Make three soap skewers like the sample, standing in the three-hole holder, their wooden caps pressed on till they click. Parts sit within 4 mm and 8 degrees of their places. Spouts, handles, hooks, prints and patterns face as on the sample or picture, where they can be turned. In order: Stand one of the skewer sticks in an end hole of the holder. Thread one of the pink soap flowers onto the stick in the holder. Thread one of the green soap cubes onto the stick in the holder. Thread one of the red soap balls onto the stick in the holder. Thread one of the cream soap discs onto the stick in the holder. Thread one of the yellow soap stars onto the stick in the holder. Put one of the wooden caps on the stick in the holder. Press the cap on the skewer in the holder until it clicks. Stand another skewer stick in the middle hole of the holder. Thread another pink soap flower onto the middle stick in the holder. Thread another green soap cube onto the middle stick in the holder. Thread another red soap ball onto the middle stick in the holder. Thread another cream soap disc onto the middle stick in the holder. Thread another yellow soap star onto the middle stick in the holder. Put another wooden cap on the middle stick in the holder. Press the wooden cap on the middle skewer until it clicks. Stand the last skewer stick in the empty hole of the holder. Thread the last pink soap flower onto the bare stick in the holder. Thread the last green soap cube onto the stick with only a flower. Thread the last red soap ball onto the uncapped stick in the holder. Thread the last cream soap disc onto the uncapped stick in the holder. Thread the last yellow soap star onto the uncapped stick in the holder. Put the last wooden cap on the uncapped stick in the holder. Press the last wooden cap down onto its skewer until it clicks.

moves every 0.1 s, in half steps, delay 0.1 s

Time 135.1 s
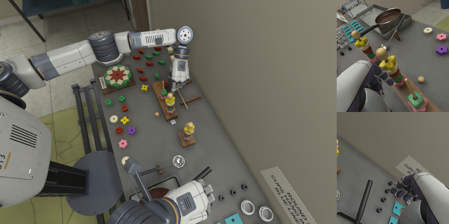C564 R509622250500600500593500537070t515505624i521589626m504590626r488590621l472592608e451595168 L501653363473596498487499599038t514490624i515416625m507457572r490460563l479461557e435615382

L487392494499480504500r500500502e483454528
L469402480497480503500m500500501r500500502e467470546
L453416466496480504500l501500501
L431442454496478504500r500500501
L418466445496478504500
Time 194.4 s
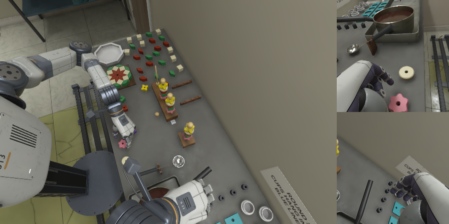C564 R509622251500600500593500537070t515505624i521589626m504590626r488590621l472592608e451595168 L444680304474591467422500562039t515491624i515416625m506456574r490460566l479461559e391645404

hold
L500514500t500495500i500505500
L500526500500498500500
L499532501i500505500
L499530501t500497500i500505500
L500524500t500497500i500505500
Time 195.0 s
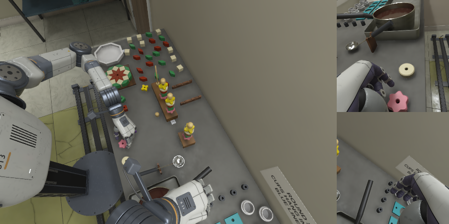C564 R509622251500600500593500537070t515505624i521589626m504590626r488590621l472592608e451595168 L444684305474591467421500562033t515486624i515421625m506456574r490460566l479461559e390646404

L500518500t500497500i500505500
L500512500t500496500i500505500
Lt500496500i500505500
Lt500496500i500505500
Lt500495500i500505500
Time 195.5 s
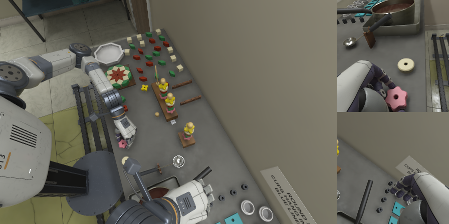C564 R509622251500600500593500537070t515505624i521589626m504590626r488590621l472592608e451595168 L444688305474591467421500562025t516482625i515428626m506456574r490460566l479461559e389647403

Lt499495500i499505500
L500496500t499498500i499501500
L501478501t499496499i500504499m500500499
L505456510t501492498i502509497m500500497r500500498l500499498
L513440536t501494499i501507498r500500497l501500497
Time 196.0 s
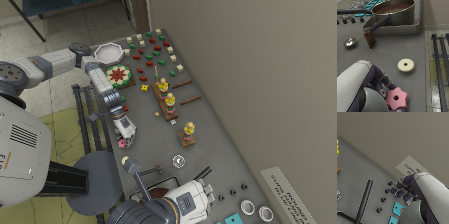C564 R509622251500600500593500537070t515505624i521589626m504590626r488590621l472592608e451595168 L444687305474591467421500562021t515480625i515431626m506456574r490460566l479461559e390647403

L523432564t501495499i501504499m500500497l501500497
L531430582m500500497r500500497l500500498
L534432590m500500497l500499498
L536434592i500505499m500500497r499499498
L533434592
